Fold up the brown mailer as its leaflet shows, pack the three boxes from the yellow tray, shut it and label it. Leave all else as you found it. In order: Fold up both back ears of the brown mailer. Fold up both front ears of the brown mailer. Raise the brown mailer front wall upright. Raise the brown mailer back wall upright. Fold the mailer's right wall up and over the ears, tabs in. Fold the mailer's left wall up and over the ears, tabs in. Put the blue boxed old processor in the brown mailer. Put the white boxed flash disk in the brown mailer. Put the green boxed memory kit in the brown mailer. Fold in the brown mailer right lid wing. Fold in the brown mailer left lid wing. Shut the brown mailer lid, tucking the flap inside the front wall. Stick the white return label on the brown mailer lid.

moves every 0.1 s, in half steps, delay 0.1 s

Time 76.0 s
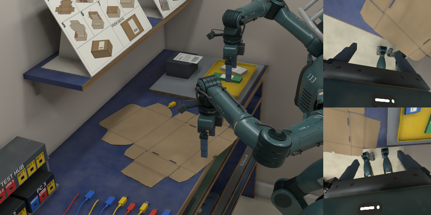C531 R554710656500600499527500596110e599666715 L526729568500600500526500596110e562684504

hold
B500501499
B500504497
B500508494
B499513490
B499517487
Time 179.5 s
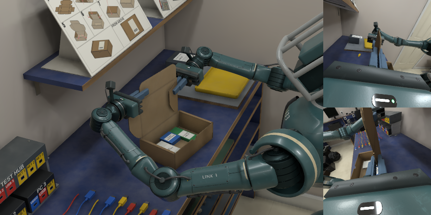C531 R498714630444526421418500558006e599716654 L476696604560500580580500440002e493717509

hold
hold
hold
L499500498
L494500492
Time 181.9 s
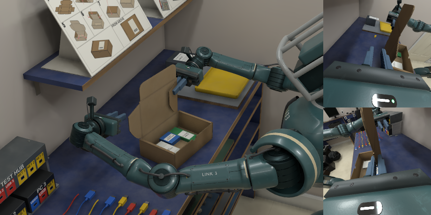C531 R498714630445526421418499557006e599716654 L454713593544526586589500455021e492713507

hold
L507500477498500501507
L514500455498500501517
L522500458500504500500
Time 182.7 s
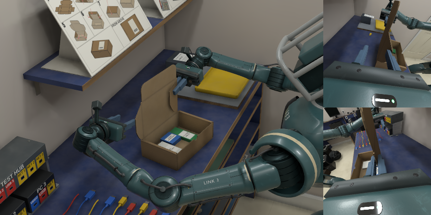C531 R498714630446526420417499556006e599715654 L461713586549526583586500450059e493716496

L536500518500514500507
L538502528500516500500
L542500531500514500494
L539498530
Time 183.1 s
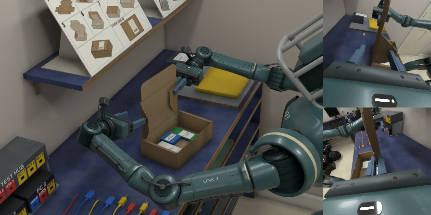C531 R498714630445526421418500557006e599715654 L469713590557526578580500441066e493716501

L535500527500502500482
L526500527
L518500529500500500481
L513500527
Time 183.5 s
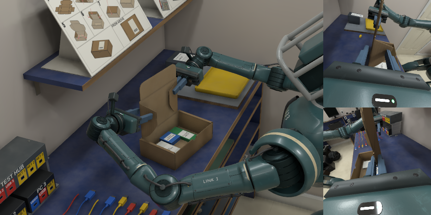C531 R498714630444526421418499558006e599715654 L474713595558526577580500440043e493718501

L509500522500498500478
L507500519
L506500517500502500490
L504500513500506500489
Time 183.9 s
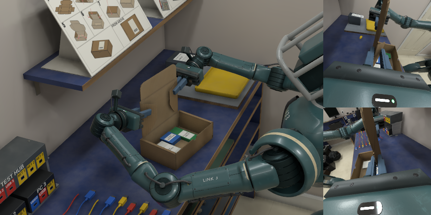C531 R498714630445526421418500557006e599715654 L476713600558526577580500440015e493718505

R498500496 L504500509500508500493
hold
hold
hold
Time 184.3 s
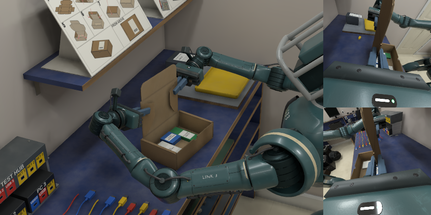C531 R498714630445526421418500557006e599715654 L476713601560526575578500437007e493717507

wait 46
L505500502502500499509
L505500497502498499500
L505500491500494500525e498500472
L500500482e498498468
L498498477500498500522
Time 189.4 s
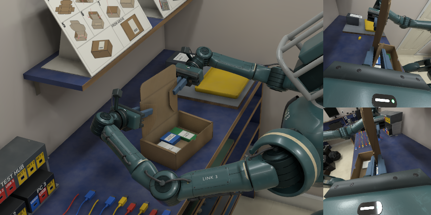C531 R498714630445526421418500557006e599716654 L476713600558526577580500440029e493718503

L493500472
L487500469500500500515
R505500497503500507500 L475500467
R514502491510500515500 L467498465497500504500
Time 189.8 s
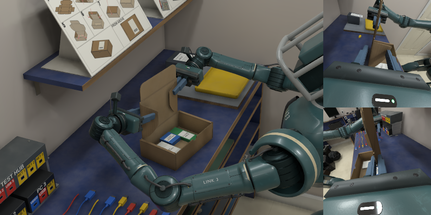C531 R498714630445526421418499557006e600716654 L474713593558526577580500440056e493718499

R526508481524502531500 L475482439485498525500
R539514470536502547500 L492466410472494547500
R548524466543500557500e576550519 L531450412465492557500
R546532467544500559500e574552511 L564448436463494556497
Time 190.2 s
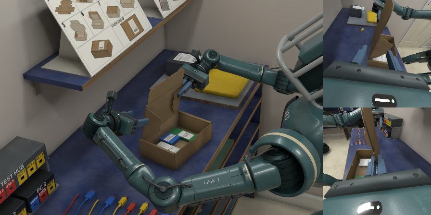C531 R504715625437525427423466554006e612724658 L471707578547548574581510442056e493708486

R540538472543500557500e565552502 L587458478463492551500
R533542477539500552500e556552493 L596470516461488548500
R525540483534500543500 L598484546461486543500
R519534489527500533500 L594494566463486538500
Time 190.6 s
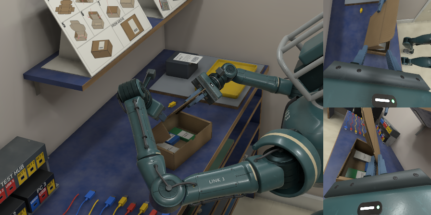C531 R513723618427519434446424537006e625735657 L490699576517580557578524443053e492697487

R511522495516498519500 L585508579465486537500
L574520589463486538497e506434641
R500504500500500500500 L562534597463486538500e525430648
L549538592468486535500e541432636
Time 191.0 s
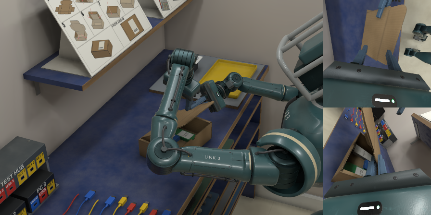C531 R514726617426516435456415529006e627738656 L507701593487593533576531443050e494682516

L528526558482492522500e534456584
L509510518493498508500
hold
L500500500501500497500
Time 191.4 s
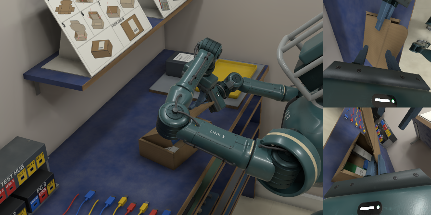C531 R515726617425516435456415529006e627738656 L512706603472594520575535443050e498677527

hold
hold
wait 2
L497502499
hold
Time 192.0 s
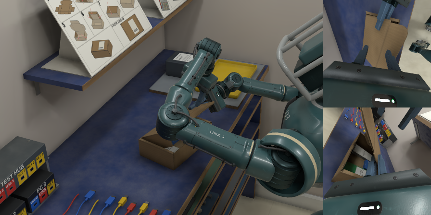C531 R515726617425516435456415529006e627738656 L512706603472594521575534444050e498677527

hold
hold
L512516492
L521534483
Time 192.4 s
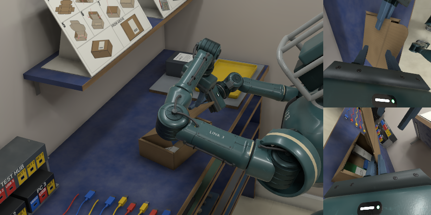C531 R515726617425516435456415529006e627738656 L513707603473594521575534444050e498678526

L519550484
L513558489
L504562498
L492560506
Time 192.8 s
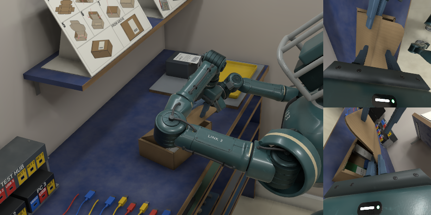C531 R515727617426517435457414528006e627738656 L516718600473594521575534444050e496683525

L481548516
L471534523
R500496500 L469520524
L471510523
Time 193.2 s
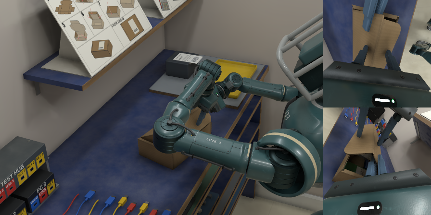C531 R514727618425517436457415529006e627738656 L511725604473594520575533443051e496687526

R505504496502498504500 L479508517
R507510492506498508500 L487510511
R509518491510498515500 L495512503
R510524489514496520500 L502516499
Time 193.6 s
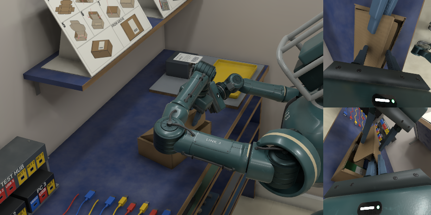C531 R515727618424515437460412527006e628739656 L509727606473594520575533443051e496688527

R510528489518496523500 L506520495
R511526490517498521500 L508520494
R507518492511498513500 L504512498
hold
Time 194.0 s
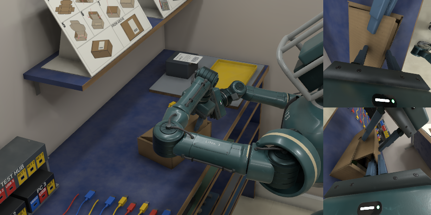C531 R516732616422511438475405516006e631745652 L511732604473594520575534443051e495691526

hold
hold
R503504496500496500509 L502496499502500499505
L510494493502500499511
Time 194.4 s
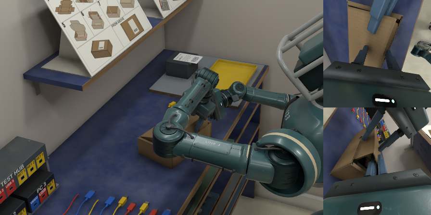C531 R516732616422511438475404515006e631745652 L511732604473594520575534443051e495691526

R504502498499498498500 L524494482e499490494
R506498504 L533496473e500486491
R525496519e525492510 L524500480e500494496
R542494537e546488513
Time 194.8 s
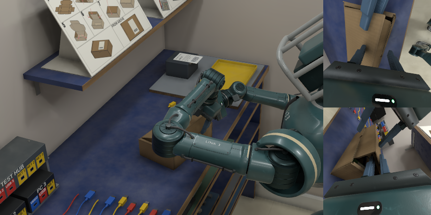C531 R517732616423511437474405515016e631745652 L516731600473594521575535443062e495689524

R560492551 L502502499
R567494556 L502504499
R551486564510502497500 L504516498
R529480568522506494500 L507530497
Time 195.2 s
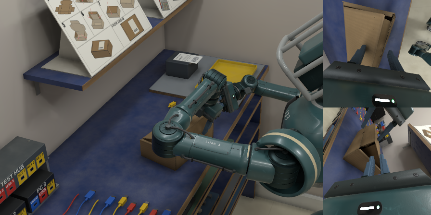C531 R531730630422513438473405513015e645741655 L517732600473594521575534443062e495690524

R517476572527508491500e517446530 L507536497
R515476573528508493500e516448528 L504536498
R517476572528508493500 L502532499
R517476572528508493500 L502526499
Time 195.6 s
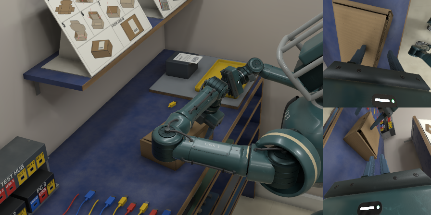C531 R535725645420530447468405495015e649731661 L518739599473594521575534443062e494694523

R517474572528508493500 L500516500
R517478567525508492500 L500504500
R511488541515504495500 L500478500
R502496514 L500458500
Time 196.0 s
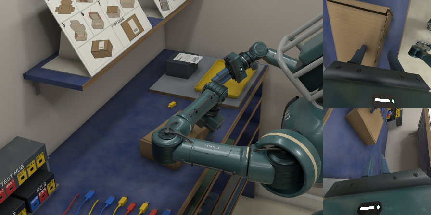C531 R538720658420542457463409481015e650724664 L518739599473594521575534443062e494694523

R500500500502500499500 L500464500
hold
hold
hold
